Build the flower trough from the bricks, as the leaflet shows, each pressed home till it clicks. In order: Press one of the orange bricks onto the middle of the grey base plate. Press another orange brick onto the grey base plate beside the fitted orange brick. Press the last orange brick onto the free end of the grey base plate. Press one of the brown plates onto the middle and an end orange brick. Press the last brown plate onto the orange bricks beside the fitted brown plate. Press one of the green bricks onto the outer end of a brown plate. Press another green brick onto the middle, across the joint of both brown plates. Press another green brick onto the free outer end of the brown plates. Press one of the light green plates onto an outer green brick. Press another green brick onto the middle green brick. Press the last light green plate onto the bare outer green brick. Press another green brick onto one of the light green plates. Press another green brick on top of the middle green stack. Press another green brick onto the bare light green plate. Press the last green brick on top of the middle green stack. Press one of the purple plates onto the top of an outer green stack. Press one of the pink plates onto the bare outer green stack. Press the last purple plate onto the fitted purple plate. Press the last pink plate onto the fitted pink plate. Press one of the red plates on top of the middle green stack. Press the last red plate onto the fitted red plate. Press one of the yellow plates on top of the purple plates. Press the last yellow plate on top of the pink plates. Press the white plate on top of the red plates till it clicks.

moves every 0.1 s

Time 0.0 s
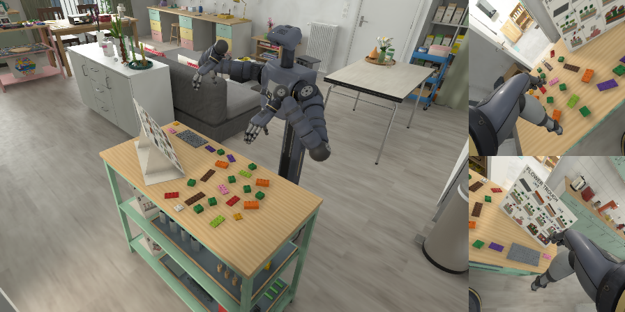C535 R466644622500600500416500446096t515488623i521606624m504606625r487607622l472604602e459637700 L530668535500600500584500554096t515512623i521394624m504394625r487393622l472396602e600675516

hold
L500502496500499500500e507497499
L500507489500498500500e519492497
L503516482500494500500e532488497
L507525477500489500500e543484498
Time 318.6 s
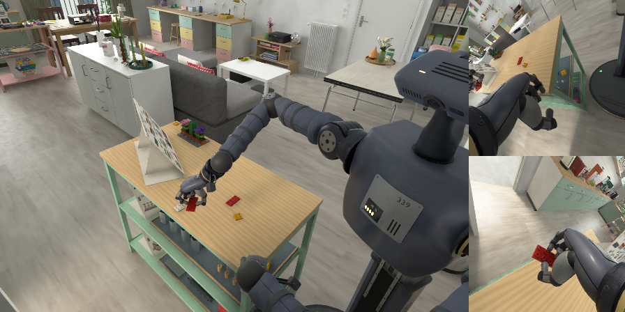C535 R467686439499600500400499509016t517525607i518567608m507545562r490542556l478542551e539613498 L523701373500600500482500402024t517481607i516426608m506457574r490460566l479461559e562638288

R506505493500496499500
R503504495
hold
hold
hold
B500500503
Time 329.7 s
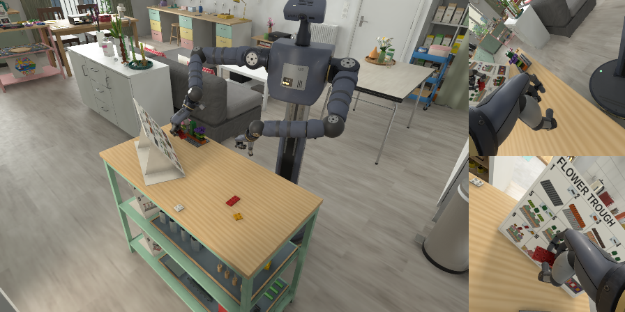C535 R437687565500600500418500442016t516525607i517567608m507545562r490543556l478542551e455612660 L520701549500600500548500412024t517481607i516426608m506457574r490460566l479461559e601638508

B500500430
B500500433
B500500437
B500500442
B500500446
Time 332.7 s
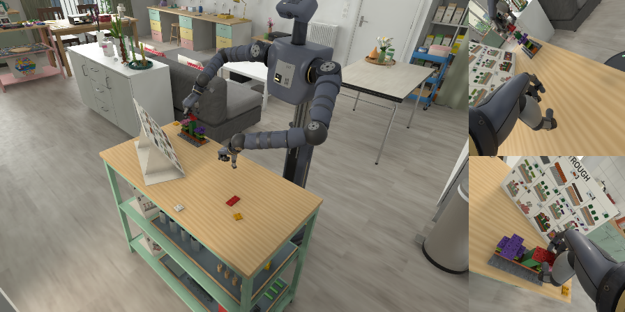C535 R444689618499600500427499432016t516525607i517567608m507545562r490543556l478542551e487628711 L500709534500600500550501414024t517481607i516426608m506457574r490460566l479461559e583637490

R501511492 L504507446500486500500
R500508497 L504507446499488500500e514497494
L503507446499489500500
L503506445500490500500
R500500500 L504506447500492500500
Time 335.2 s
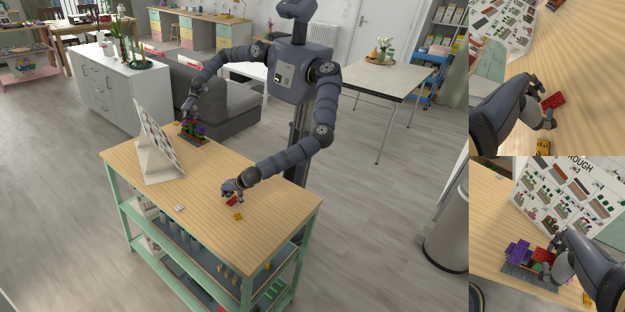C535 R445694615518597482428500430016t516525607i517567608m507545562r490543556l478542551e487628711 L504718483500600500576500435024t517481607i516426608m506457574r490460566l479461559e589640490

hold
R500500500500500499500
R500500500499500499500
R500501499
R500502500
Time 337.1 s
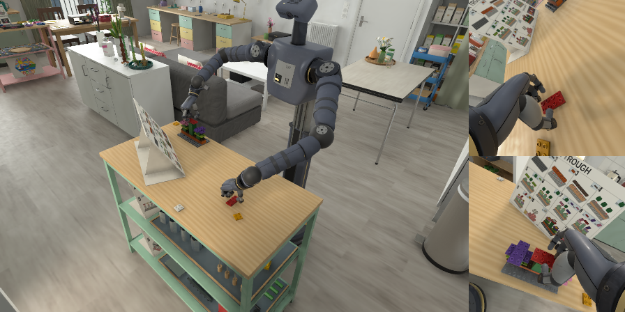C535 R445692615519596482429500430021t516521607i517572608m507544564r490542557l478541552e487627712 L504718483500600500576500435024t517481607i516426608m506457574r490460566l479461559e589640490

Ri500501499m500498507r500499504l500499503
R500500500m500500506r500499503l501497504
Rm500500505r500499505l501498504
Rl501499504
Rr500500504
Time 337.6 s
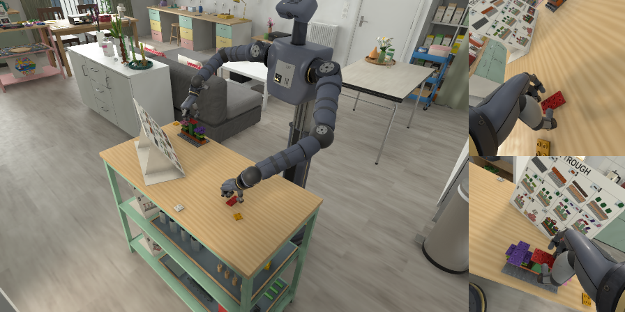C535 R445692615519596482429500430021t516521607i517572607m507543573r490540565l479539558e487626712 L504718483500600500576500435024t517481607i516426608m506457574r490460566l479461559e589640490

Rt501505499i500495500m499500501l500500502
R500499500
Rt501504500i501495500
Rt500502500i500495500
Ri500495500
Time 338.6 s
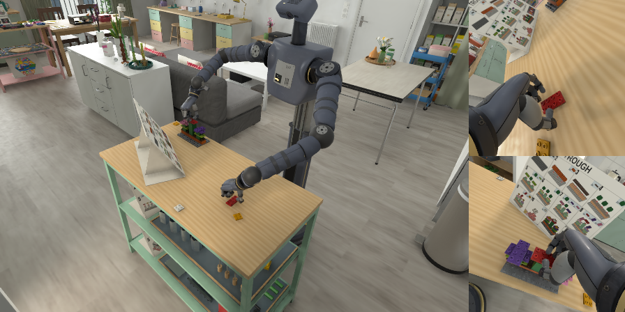C535 R445693615519596481429500430005t518531606i518559608m506543574r490540566l479539559e487627711 L504718483500600500576500435024t517481607i516426608m506457574r490460566l479461559e589640490

R501512501t500503500i501495500
R502516502t500503500
R503519502t499503500i500496501
R503523502t499504501 L499501500
R503524503
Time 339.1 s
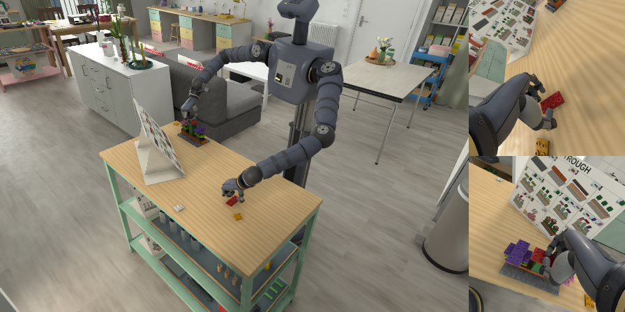C535 R444695615517596479428497430000t519535604i519553605m506543574r490540566l479539559e488629711 L505717483499600500576501435024t517481607i516426608m506457574r490460566l479461559e589640490

R503524503t499503502
R503521503
R502514502
R502506502t498501503i499505504
R502498501502500498500t498501503
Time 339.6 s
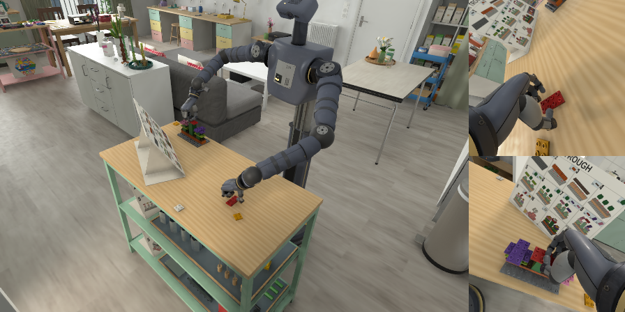C535 R445695615518596481429499430000t519539604i520551604m506543574r490540566l479539559e487628711 L505718483499600500576500435024t517481607i516426608m506457574r490460566l479461559e589640490

R501493500t499501502
R500492499t499503501
R500493500t500501500i500499500
Rt501504497i501495497m500500498r500500498l500501498 L500500500
Rt501508495i501491495m501500497r500500497l501500497
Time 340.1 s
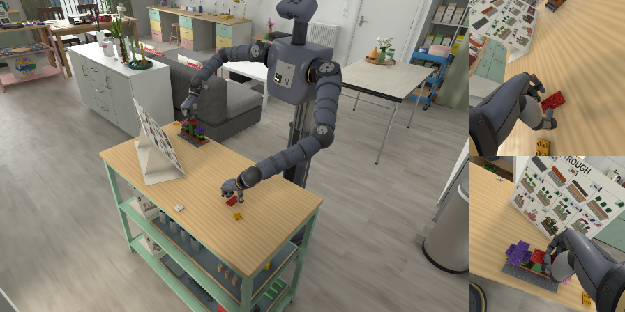C535 R445692615519596482428501430000t518541605i519554607m506543574r490540565l479539559e487627712 L504718483500600500576500435024t517481607i516426608m506457574r490460566l479461559e589640490

Rt501509495i501491495m501500497l501501497
Rm500500497r500500497l501501498
R501498500503500503500t501506496i501495497l500500499 L499498501
R502493499508500508500t500495500i499506500m500500501r500500501l500500501 L498494501e498494498
R503488498511500511500t499485501i498518502m500500502l500499503 L495489503
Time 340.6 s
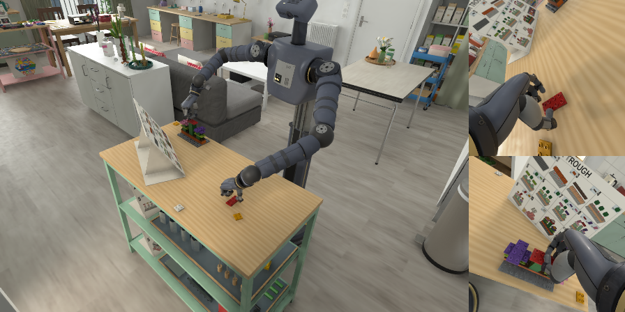C535 R445690616511599489428501430000t518540605i519556606m507543570r491540563l479540556e487627711 L504716483500600500576500435024t517481607i516426608m506457574r490460566l479461559e588639490

R502486498512500512500t498479503i497521502m500499503l500499503 L493485505500501500500
R501488498510500510500t499483502m500500502r500500502l500500502 L493487506500502499500
Rt499490502m500501503l500500501 L496491503500502499500
R500499499t500496499r499500502l500500501 L498495501
R500500500500500500500
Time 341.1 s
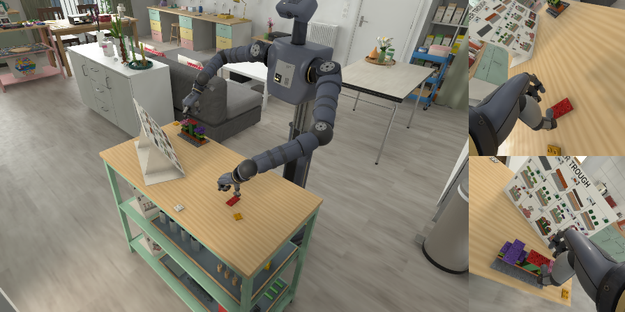C535 R445686615500600500428500430024t516520608i516574608m506544574r490540565l479539559e486629709 L501711485501600500574499433024t517481607i516426608m506457574r490460566l479461559e587636489

Rr500500501
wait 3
L500500501
R500501501
L500500501
hold
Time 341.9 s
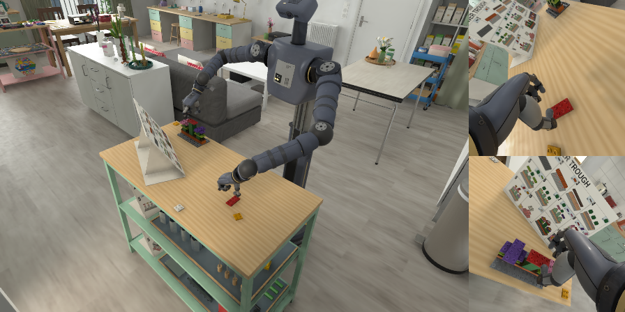C535 R445686615500600500428500430025t517519606i516575608m506544575r490540566l479539560e486628710 L501711485501600500574500433024t517481607i516426608m506457574r490460566l479461559e587636489

hold
B500500503
B500500512
B500500520
B500500517
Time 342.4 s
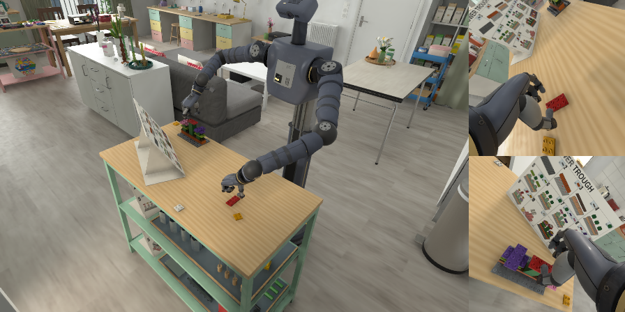C535 R445686610500600500431500428025t517519606i516575608m506544575r490540566l479539560e483628706 L506711482501600500577499436024t517481607i516426608m506457574r490460566l479461559e591637489

hold
hold
hold
L496502502 B500500500
L494506502500501500500
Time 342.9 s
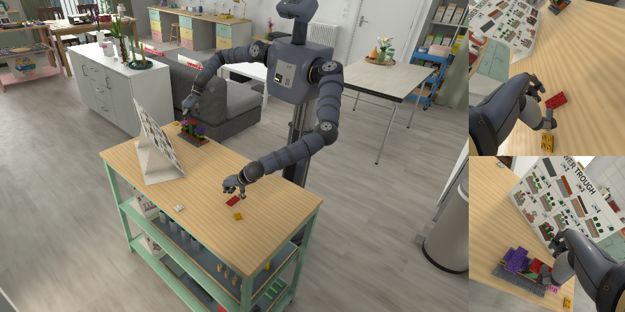C535 R445686609500600500431500427025t517519606i516575608m506544575r490540566l479539560e482628705 L506711482501600500577499436024t517481607i516426608m506457574r490460566l479461559e592637489

L494511503
L496514504500501500500
L497513504
L499509502
hold
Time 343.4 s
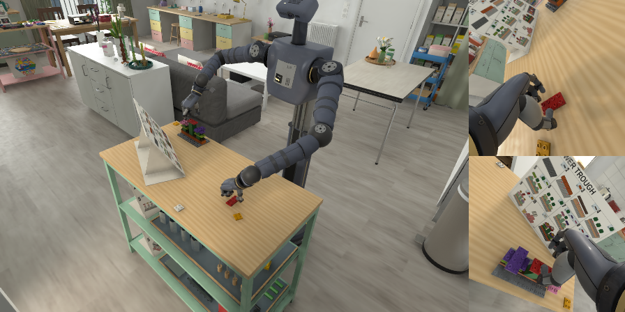C535 R445686609500600500432500427025t517519606i516575608m506544575r490540566l479539560e482628705 L504717483501600500576500435024t517481607i516426608m506457574r490460566l479461559e588640492

hold
L500500499
hold
L500501500
L500507500
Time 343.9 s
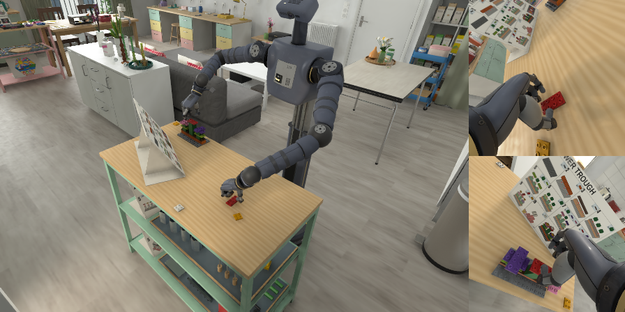C535 R445686609500600500432500427025t517519606i516575608m506544575r490540566l479539560e482628705 L504718483501600500576500435024t517481607i516426608m506457574r490460566l479461559e588640492

L500513499500501501500
L500514499
L500510499
L501506500
hold
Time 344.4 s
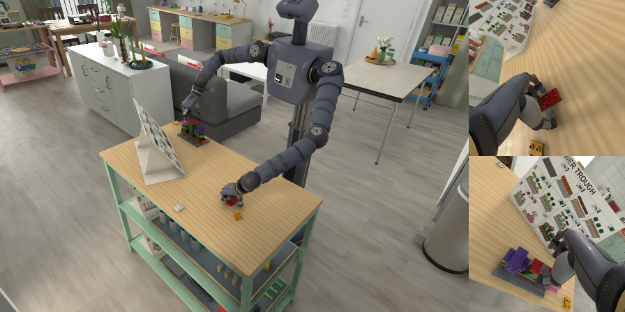C535 R445686609500600500431500427025t517519606i516575608m506544575r490540566l479539560e482628705 L504723483500600500575500434024t517481607i516426608m506457574r490460566l479461559e585644495

hold
hold
Li500499500
hold
L500500499
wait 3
Lt500496500i500505500
hold
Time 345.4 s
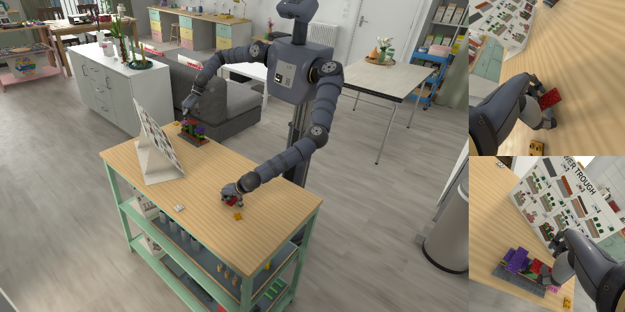C535 R445686609500600500431500427025t517519606i516575608m506544575r490540566l479539560e482628705 L504723483500600500575500434021t517479607i517428608m506457574r490460566l479461559e585644495

Li501505500
Li500505500
Lt501498500i501505500
Lt501497500i501505500
Lt500500499i500502499
L501500500t500495498i501505497m500500497r500500498l500499498
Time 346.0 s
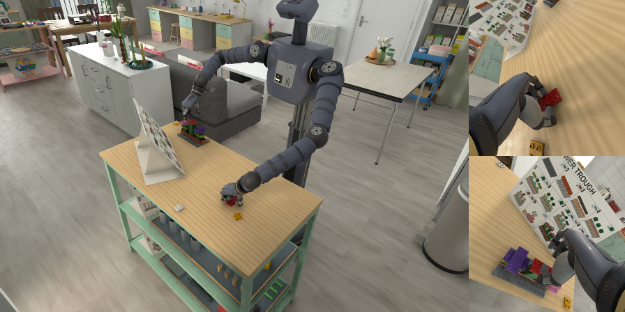C535 R445686609500600500431500427025t517519606i516575608m506544575r490540566l479539560e482628705 L504723483500600500575500434016t517476607i517434608m506457574r490460566l479461559e585644495

Lt500491497i501509496r500500497l501500497
Lt501490497i502509496m500500497r500500497l501499497
L500500500t501489496i502512495m500500497r500500497l501499497
L500499500m500500497r500500497
L500496500m500500497r500500497l500500498
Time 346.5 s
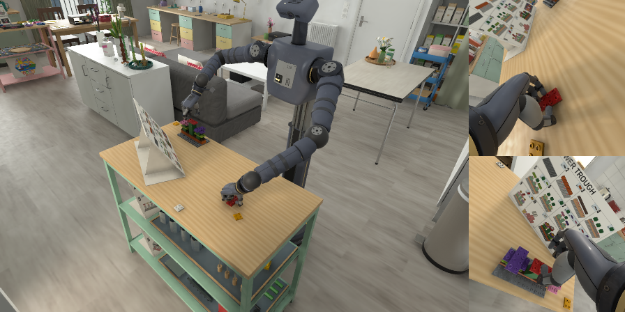C535 R445686609500600500431500427025t517519606i516575608m506544575r490540566l479539560e482628705 L504723483500600500575500434015t517475607i517433608m506457569r490460561l479460555e585643495

L500490500m500500497r500499497l500500498
L500484502500499500500
L499479507500498500500m500500497r500499497l500499498
L497476515500496500500e513484488
L493473522500494500500e511482488
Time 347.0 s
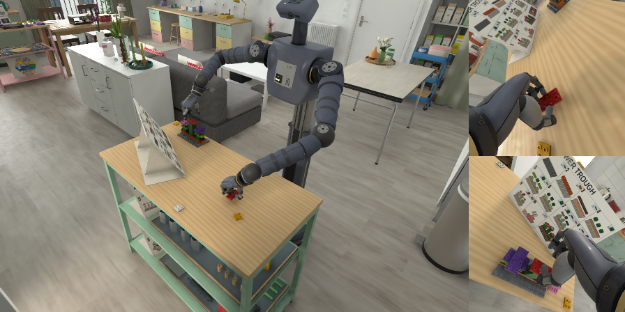C535 R445686609500600500432500427025t517519606i516575608m506544575r490540566l479539560e482628705 L504714486500600500577500437015t518475607i517433608m506457565r490459557l478459552e590638490

L489471526500492500500t500489495m500499498r500499499l500499499
L484471527501492500500
L481472526501492500500
L482476522500493500500
L485479518500494500500
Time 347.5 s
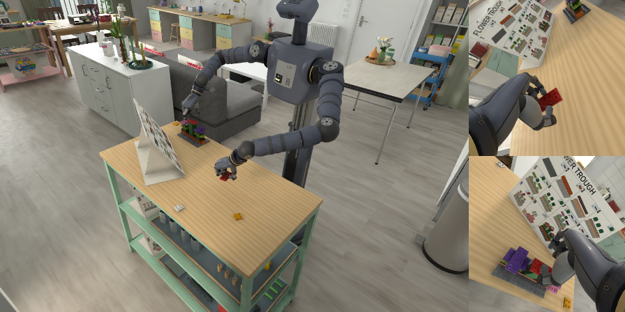C535 R445686609500600500431500427025t517519606i516575608m506544575r490540566l479539560e482628705 L495700499500600500586500448016t518475607i517433608m506456563r490458556l478458551e590631487

L488484514501495500500
L492488510
L496493506500499500500
L498496502
hold
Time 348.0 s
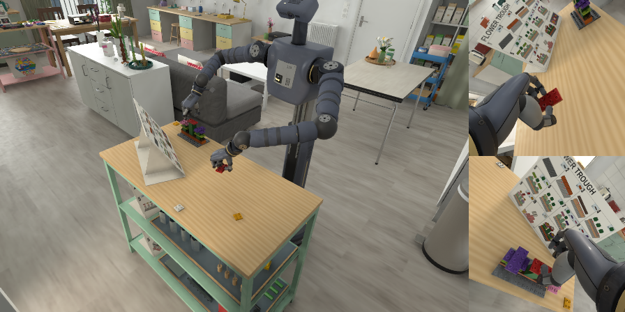C535 R445686609500600500432500427025t517519606i516575608m506544575r490540566l479539560e482628705 L491694504500600500588500453016t518475607i517433608m506456563r490458556l478458551e588628487

L500500500
hold
B500500497
B500500488
B500500474
R500500502 B500500460
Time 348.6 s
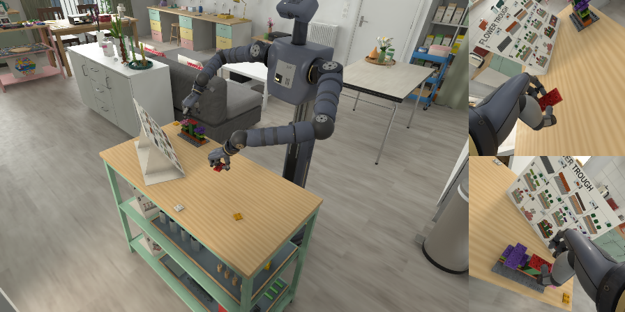C535 R445686614500600500429500430025t517519606i516575608m506544575r490540566l479539560e485629709 L487694507500600500586500450016t518475607i517433608m506456563r490458556l478458551e583628487

L499499502 B500500449
B500500440
R500500501 L499500502 B500500432
B500500427
B500500425
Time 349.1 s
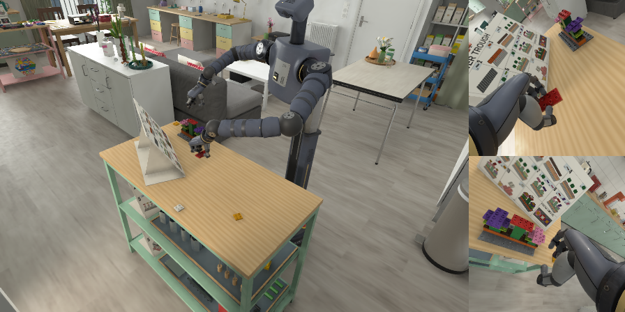C535 R447686644500600500416500445025t517519606i516575608m506544575r490540566l479539560e509628730 L466694531500600500574500433016t518475607i517433608m506456563r490458556l478458551e553628492

B500500426
Lt498489495m500499500r500499499 B500500428
B500500433
B500500441
B500500451
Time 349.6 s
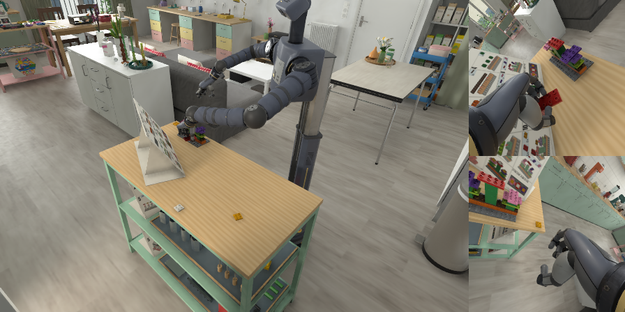C535 R460686683500600499404500472025t517519606i516575608m506544575r490540566l479539560e540628747 L447694569500600500552500415016t516475607i517433608m506455563r490457556l478458551e522628506

B500500462
L500500498 B500500475
B500500488
R499499498 L500500497
hold
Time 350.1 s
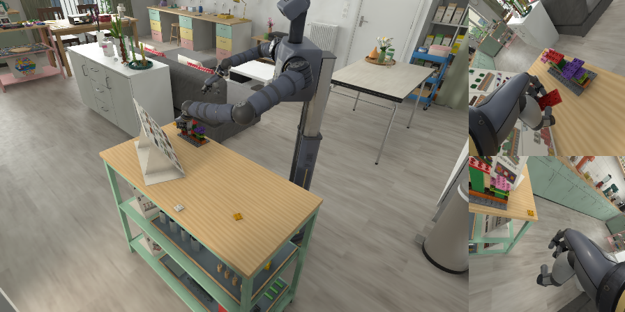C535 R466686694500600499402500480025t517519606i516575608m506544575r490540566l479539560e551628751 L443694581500600500545500411016t515475607i517433608m506455563r490457556l478458551e513628512

hold
Lt501489495
hold
hold
hold
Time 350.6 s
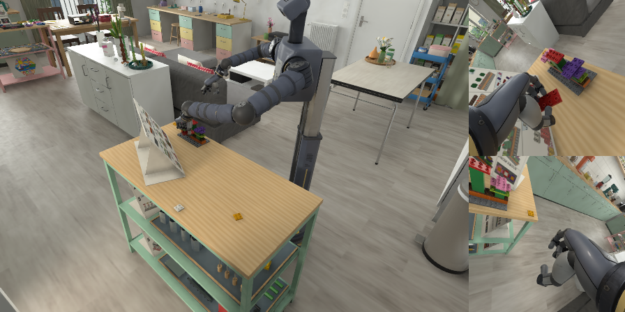C535 R466686693500600500402500480025t517519606i516575608m506544575r490540566l479539560e551628751 L443694581500600500545500411016t516475607i517433608m506455563r490457556l478458551e513628511

L499496505500498500500
L499493511500496500500
L498491522500494500500
L497491532500491500500
L497491539500489500500
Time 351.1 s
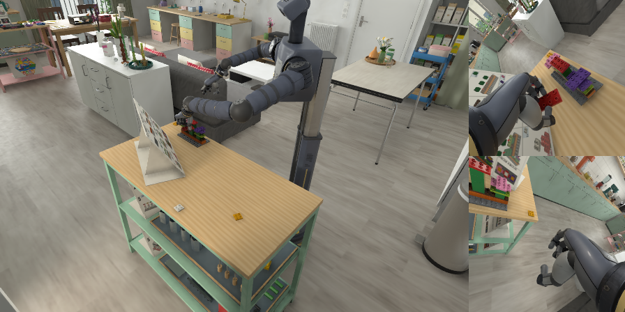C535 R466686693500600500402500479025t517519606i516575608m506544575r490540566l479539560e551628750 L442691587500600500551500414016t516475607i517433608m506455563r490457556l478458551e510626515

L500492542500488500500
L504493542500488500500e485493523
L507496541500489500500
L508499537500491500500
L506503531500493500500
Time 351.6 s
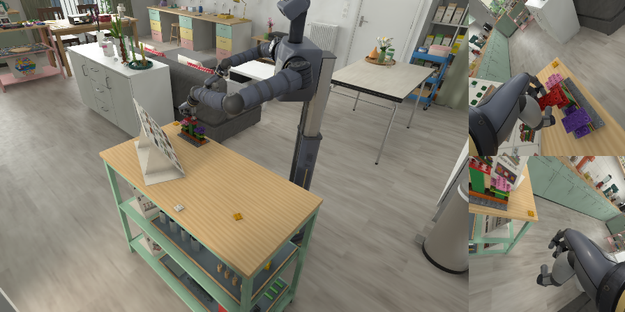C535 R466686693500600500402500479025t517519606i516575608m506544575r490540566l479539560e551628750 L443688611500600500569500428016t516475607i517433608m506455563r490457556l478458551e502625527

L504507517500496500500
L502510505
L501507499t502489496
hold
L500500499
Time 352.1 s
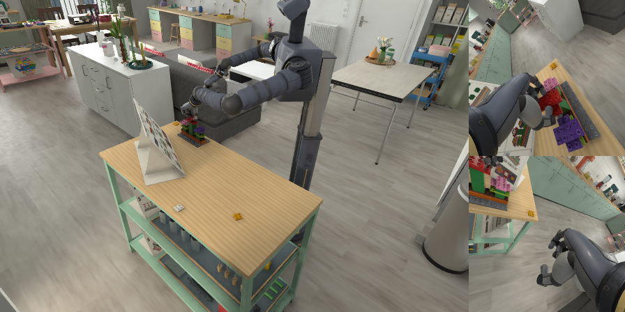C535 R466686693500600500402500479025t517519606i516575608m506544575r490540566l479539560e551628750 L444691615500600500572500430016t517475607i517433608m506455563r490457556l478458551e501627531

hold
L500501500501499500500
L499503499503499498500
L499505498505499495500
L499503498504500496500
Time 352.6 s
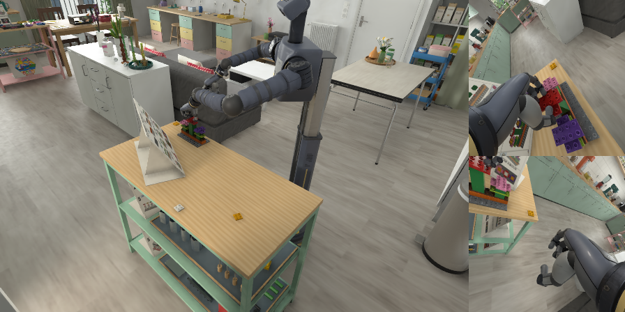C535 R466686693500600500402500479025t517519606i516575608m506544575r490540566l479539560e551628750 L444693615504600504573500431016t517475607i517433608m506455563r490457556l478458551e502628530

L500501499502500499500
hold
hold
hold
hold
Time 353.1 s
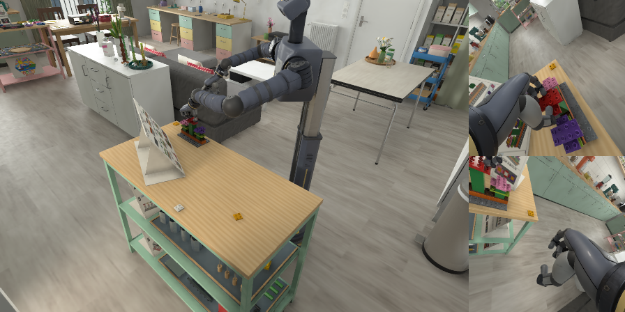C535 R466686693500600500402500479025t517519606i516575608m506544575r490540566l479539560e551628750 L444693615505600506573501431016t517475607i517433608m506455563r490457556l478458551e502629530

L500500500500501499500
L500501500500502499500
L500501501
L501502501
hold
L500502500
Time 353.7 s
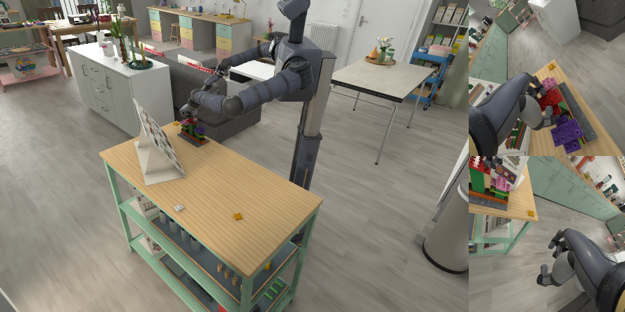C535 R466686693500600500402500479025t517519606i516575608m506544575r490540566l479539560e551628750 L444693615506600506571500430016t517475607i517433608m506455563r490457556l478458551e502629530

L500502499499500499500
L500502499
L500502500500500500500
L500502500
hold
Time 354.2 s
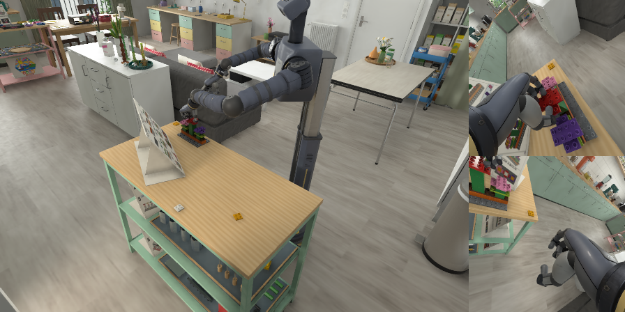C535 R466686693500600500402500479025t517519606i516575608m506544575r490540566l479539560e551628750 L444694615506600505571499430016t517475607i517433608m506455563r490457556l478458551e502629530

hold
Lt500491496i502509496
L500501500t500497499i501503499
L500499500t500501500i500499500
L500496500t499503500i499498500
L500491500t499504501i499496500
L500489500t499503500i499495500m500501502r500501502l500501501
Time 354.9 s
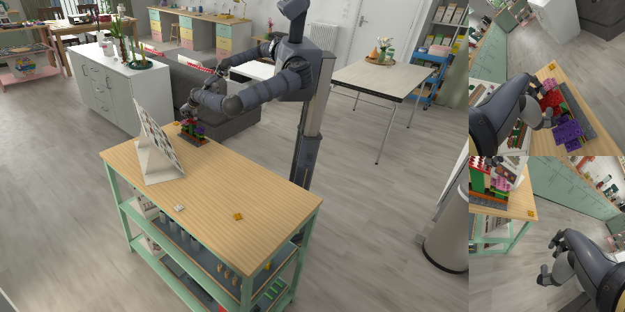C535 R466686693500600500402500479025t517519606i516575608m506544575r490540566l479539560e551628750 L444691615506600505571499430021t516478608i517430608m506455563r490457556l478458551e502628530

L500492500t500501499m500501505r500502504l501502503
Lm500500506l501502506
Lm500500506r500501506l500500504
L500500500m500500505l500501502
Lt501496500i501505500m500501505r500501505l500501504
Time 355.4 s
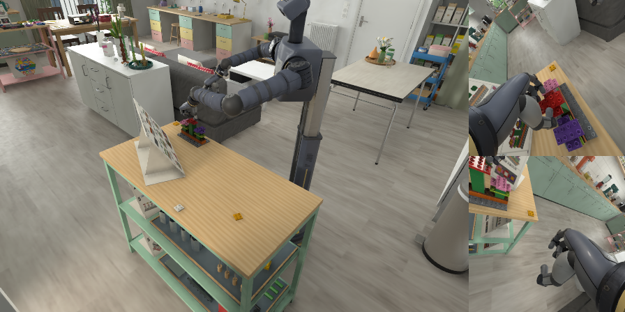C535 R466686693500600500402500479025t517519606i516575608m506544575r490540566l479539560e551628750 L444690615506600505571499430022t517479606i516428608m506456572r490459563l478460557e502627530

Lt501495500l501501503
L500499500i501505500
Li501506500
Lt500498500
L500501500t500498500i500505500
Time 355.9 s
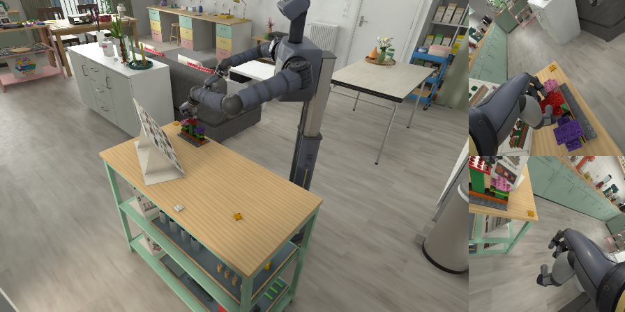C535 R466686693500600500402500479025t517519606i516575608m506544575r490540566l479539560e551628750 L444690615506600505571499430011t518473607i518437608m506457574r490460566l479461559e502627530

L501502500t500497500i500505500e499497500
L501504500t500496500i500505500
L500505500t500496500i501506500
L501508500t500496500i501506500
L501510500t500496500i501506500
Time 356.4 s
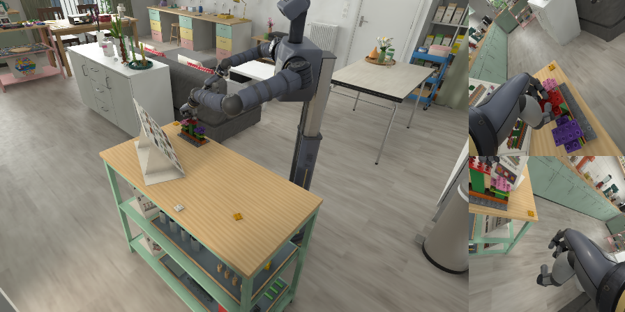C535 R466686693500600500402500479025t517519606i516575608m506544575r490540566l479539560e551628750 L444692616506600505571500430002t518468607i519444608m506457574r490460566l479461559e502627530

L501515499t500497500i500505500
L501519497t500497500
L503522497t500497500
L503525496t500497501
L503525496t499497502
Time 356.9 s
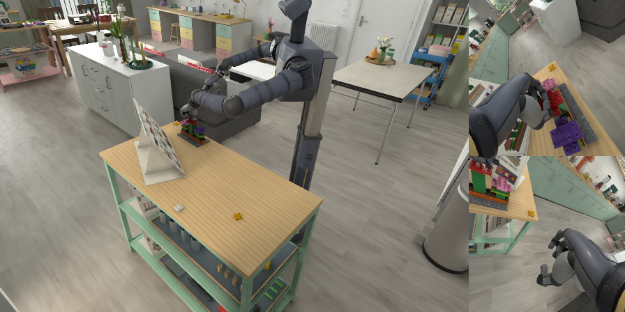C535 R467686693499600500402499479025t517519606i516575608m506544575r490540566l479539560e551628750 L444693616504600507571502430000t518463603i520451604m506457574r490460566l479461559e502629531

hold
L502518497
L501510497
L501502498i499496504
L500495499t500497502
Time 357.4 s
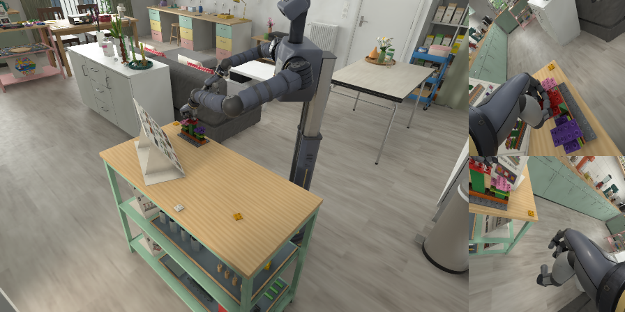C535 R466686693500600500402500479025t517519606i516575608m506544575r490540566l479539560e551628750 L445693616506600506571500430000t518461605i520450606m506457574r490460566l479461559e502629530

L500493499t500496501
L500493500t500500499i500501500
L501496500t501496497i501506497m500500498r500500499l500500499
Lt501492495i502510495m500500497r500500497l500500497
Lt501489494i502510494m500500497
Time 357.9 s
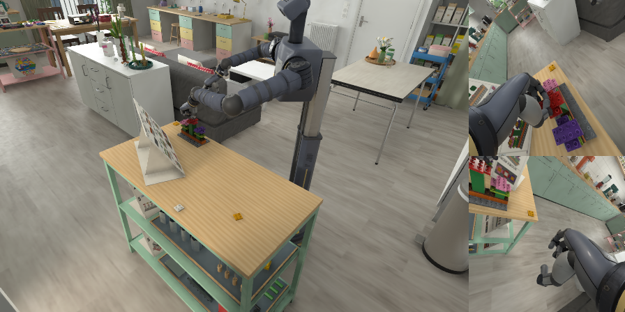C535 R466686693500600500402500479025t517519606i516575608m506544575r490540566l479539560e551628751 L445690615506600505571499430000t517459606i519449607m507457572r490460564l479461558e502628530

Lt502490494m500500497r500500497l501499497
L500499499t502490494
L500495499t501497499i500501498m500500499l501500500
L501491498t499510501i498487501m500500502r500500502l500500502
L505490491499498500500t499520501i497478501r499499504l500501503e502491489
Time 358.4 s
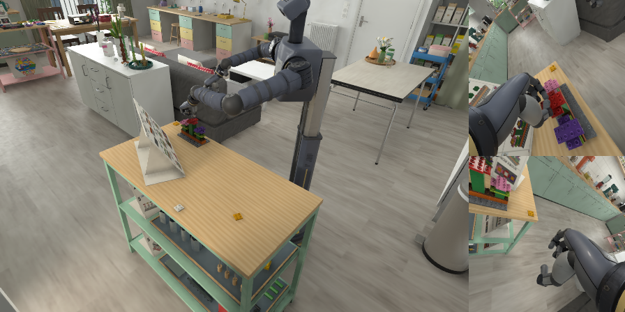C535 R466686693500600500402500479025t517519606i516575608m506544575r490540566l479539560e551628751 L445688615506600505572499430000t517464606i518442607m507457571r491460563l479460557e502627529

L509491483499495500500t499520501i497479501m500500502e506491481
L511495476499490500500t500513501m500500503r500500502l500500502e509495478
L512500473499485500500t500505499r500500501
L512504473499482499500l500500501
L512505474499481499500
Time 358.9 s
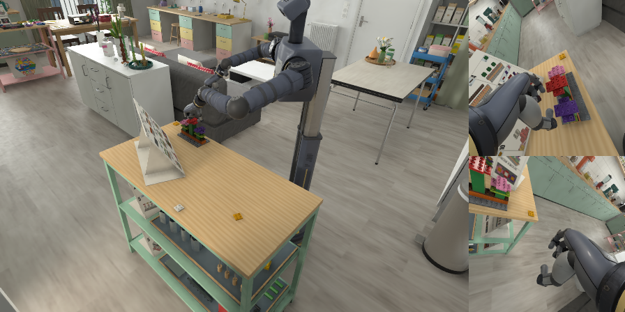C535 R466686693500600500402500479025t517519606i516575608m506544575r490540566l479539560e551628751 L451687602505600505586498450025t517481606i516425608m507457574r490460566l479461559e507625518

L512505473499481499500
L512506473498482500500
L511506473498482500500
L511506472499482499500
L512506472499481499500e512503487
